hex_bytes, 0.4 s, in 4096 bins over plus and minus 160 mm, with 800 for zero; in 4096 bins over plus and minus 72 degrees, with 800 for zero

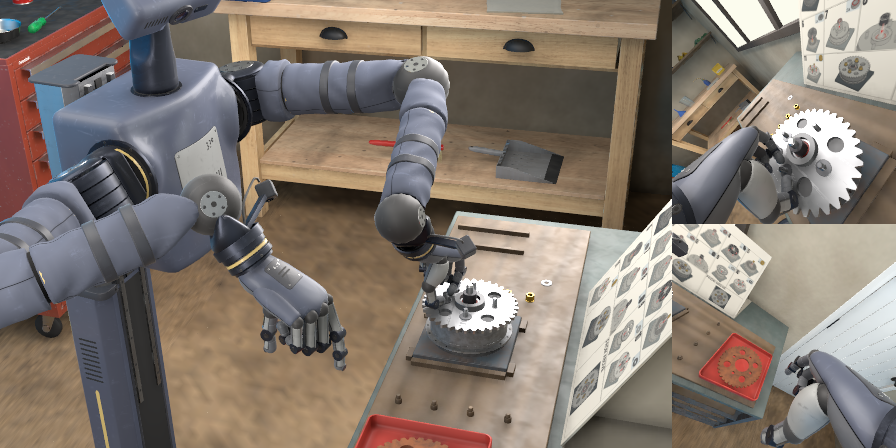R -66 724 1003, 0 100 0, 91 0 -42, 56, tips 15 -1 125, 15 95 126, 6 44 74, -10 40 65, -22 39 59. L 143 879 1346, 1 100 0, -60 0 -80, 9, tips 18 -29 107, 18 -63 108, 7 -45 63, -10 -43 55, -22 -42 51. Base. Camera 1826, -2 48 88, 100 4 0

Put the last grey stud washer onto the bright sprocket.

8008008008008008006A080080080080080080080080080080080080080080080080D7C16807FF7FB874D2B7FA82C7FF7FC7C580080081287980382D8607FD815843800800800
